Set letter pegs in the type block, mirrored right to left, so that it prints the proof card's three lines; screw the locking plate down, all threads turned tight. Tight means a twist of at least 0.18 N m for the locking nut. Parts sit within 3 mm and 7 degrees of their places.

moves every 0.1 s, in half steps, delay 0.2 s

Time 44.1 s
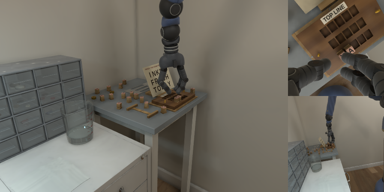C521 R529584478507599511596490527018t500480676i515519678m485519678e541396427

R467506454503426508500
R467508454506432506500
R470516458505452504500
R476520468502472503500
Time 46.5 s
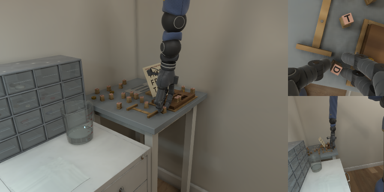C521 R516597462490598514546492588015t500481677i515518678m485518678e535403430

Rt500517492i500488495m500485494
R502496499t500519490i500487494m500483492
R502490499t500514493i500493496m500484493
R503480501500502500500t500512495i500497499m500482493
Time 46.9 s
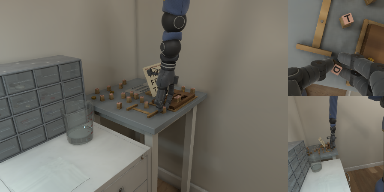C521 R516597462490598514546492588006t500486676i515510676m485516679e535403430

R507462507497508499500i500500501m500481493
R515446516494516499500t500511496
R530444538488540496500t500510496
R544454555481562493500t500509496i500501500m500484494
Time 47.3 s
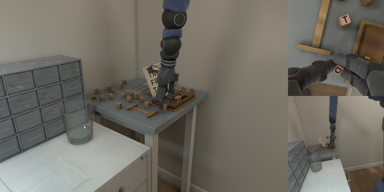C521 R517593463490599513548493587000t500488674i515503673m485518679e536400428

R547470565480576492500t500507497i500502501m500485495e535512520
R547484565481580489500t500506498i500503501m500486495
R546492563483580485500t500505498i500503501m500487495
R548496562485578481500t500505498i500503501
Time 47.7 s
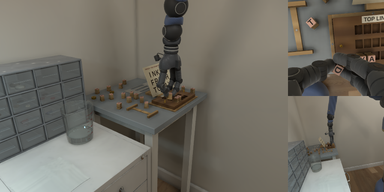C521 R525584473498600504578499562001t500487675i515504674m485518679e543395427

R549498563488574479500t500505498m500488495
R548500562491566479500m500487495
R541508552495544484500t500506498
R533512538499524491500
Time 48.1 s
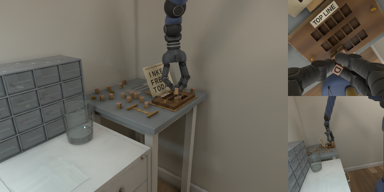C521 R535584486509599490599492509004t500486675i515507675m485517679e548402433

R518508519499510496500t500507497i500499500m500486495
R506500506
R501498497502500499500
R499496498
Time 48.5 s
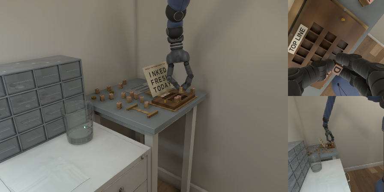C521 R542586495514598483598484487004t500486676i515507675m485516679e549409438

R499498498t500506498i500501500m500488495
R498510497501498497500
R497522495
R496526493
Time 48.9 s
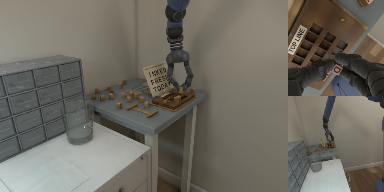C521 R542586495514598484598484486004t500486676i515507675m485516679e548409438

R498522494
R499514496
R501506497
R500502500
